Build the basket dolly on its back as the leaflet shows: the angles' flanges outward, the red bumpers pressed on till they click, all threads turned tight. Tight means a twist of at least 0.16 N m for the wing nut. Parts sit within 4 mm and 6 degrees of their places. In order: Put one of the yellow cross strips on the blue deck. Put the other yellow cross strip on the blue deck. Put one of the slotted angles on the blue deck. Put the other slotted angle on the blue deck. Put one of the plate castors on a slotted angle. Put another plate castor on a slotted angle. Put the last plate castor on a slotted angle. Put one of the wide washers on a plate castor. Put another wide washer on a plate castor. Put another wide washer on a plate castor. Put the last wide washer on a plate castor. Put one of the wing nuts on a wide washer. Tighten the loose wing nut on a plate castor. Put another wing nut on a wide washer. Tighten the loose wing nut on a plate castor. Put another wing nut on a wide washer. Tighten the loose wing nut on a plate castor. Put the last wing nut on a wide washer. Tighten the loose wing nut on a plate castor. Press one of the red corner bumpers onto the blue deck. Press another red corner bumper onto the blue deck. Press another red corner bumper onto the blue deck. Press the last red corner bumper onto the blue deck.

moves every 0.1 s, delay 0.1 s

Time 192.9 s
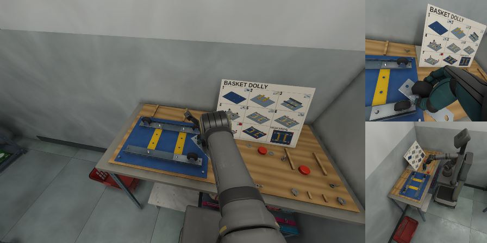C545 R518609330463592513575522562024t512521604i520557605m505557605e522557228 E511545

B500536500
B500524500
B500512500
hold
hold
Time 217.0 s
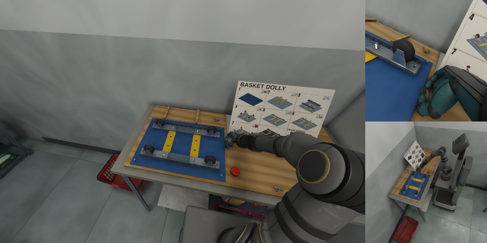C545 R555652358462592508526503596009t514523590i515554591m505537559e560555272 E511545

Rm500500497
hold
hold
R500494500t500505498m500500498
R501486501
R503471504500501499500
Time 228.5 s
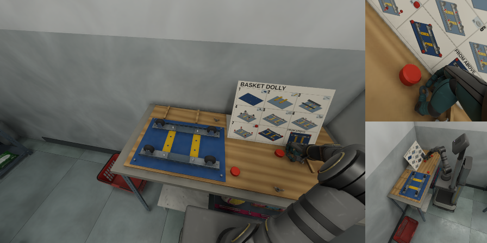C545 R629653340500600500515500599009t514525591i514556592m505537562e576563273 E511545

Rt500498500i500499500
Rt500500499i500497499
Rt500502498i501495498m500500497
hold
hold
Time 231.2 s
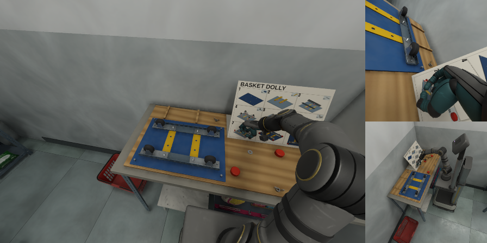C545 R571633357500600500448500586000t515530590i516547591m506536560e558554272 E511545

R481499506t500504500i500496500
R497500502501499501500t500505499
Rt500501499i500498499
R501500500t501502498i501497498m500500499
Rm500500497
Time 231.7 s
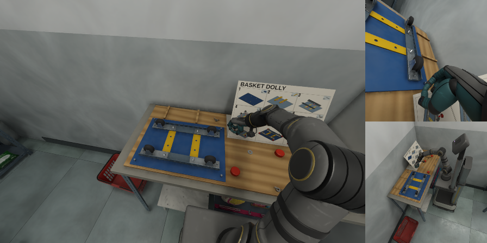C545 R561632361499600501442499581000t514534591i516544592m505537562e556554273 E511545

R500497500t500501499m500500498
R500492500t500496500i499504500
R501488501t499490501i498512500m500500502
Rt500487501i498515500m500500503
R501496500m500500502
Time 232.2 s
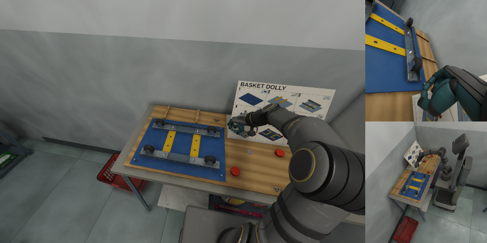C545 R561630361499600501442499581000t514530590i516547591m506537560e556554272 E511545

hold
R500500500t500498500
hold
R504503498
R513511491
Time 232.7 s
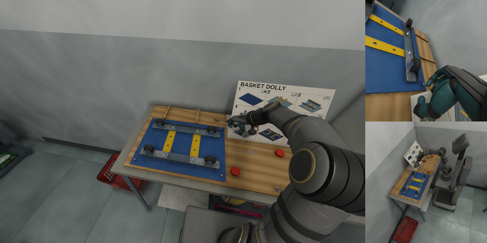C545 R561629361499600501442499581015t514520591i514559591m506537562e556554272 E511545

R525520482
R539525473
R547525467499500499500
R548519465
R540515470
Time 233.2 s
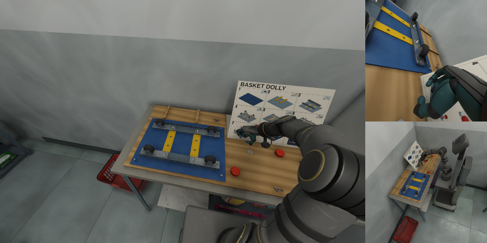C545 R575638351500600501442499581015t514520591i514559591m506537562e559554271 E511545

R525518481
R512519491
R504514497
hold
hold
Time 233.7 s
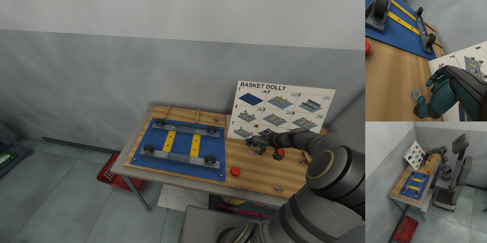C545 R584645344500600500442500581015t514520591i514559591m506537562e564556270 E511545

hold
R499505502500499500500
R498511504
R498516503
R499517502
R499515500
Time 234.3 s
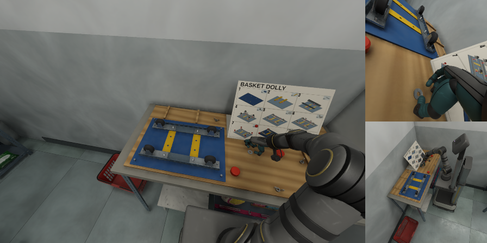C545 R583649345500600500441500581015t514520591i514559591m506537562e565557272 E511545

R500511500
R500507500
hold
hold
Rt500503500i500498501
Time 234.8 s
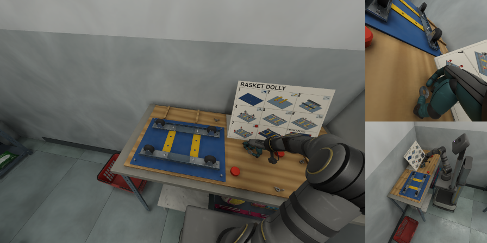C545 R583653345500600500441500581015t514520590i514559591m506537562e567558274 E511545

Rt500505500i500496501
hold
R501502500i500496501
Ri500495500
hold
Rt500498500i500499500
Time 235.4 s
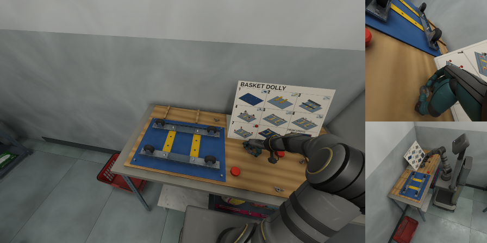C545 R583653345500600500441500581009t514525590i514556591m506537562e567558273 E511545

Rt500500499i500498499
Rt500502499i500496499m500500497
Rt501503499i501495499
hold
Ri501495499m500500497
